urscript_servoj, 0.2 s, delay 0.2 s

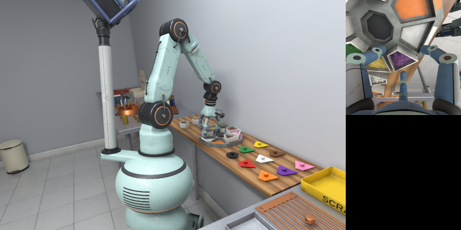R joints 32 11 130 20 36 -166, 279 -157 52, -1 13 -99, -46 88 12, 83, tips 0 -50 147, 43 25 147, -43 25 147. Torso joints 217. Camera -854 -420 512, 88 36 -29, 36 -93 -9
servoj([0.5643, 0.1950, 2.2681, 0.3480, 0.6359, -2.9034])
rq_move(106)
set_thumb([0.000, -0.050, 0.147])
set_index([0.043, 0.025, 0.147])
set_middle([-0.043, 0.025, 0.147])
set_torso([0.217])

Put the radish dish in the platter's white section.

servoj([0.5508, 0.1417, 2.2360, 0.3070, 0.7091, -2.8267])
rq_move(108)
set_thumb([0.000, -0.049, 0.147])
set_index([0.043, 0.024, 0.147])
set_middle([-0.042, 0.025, 0.147])
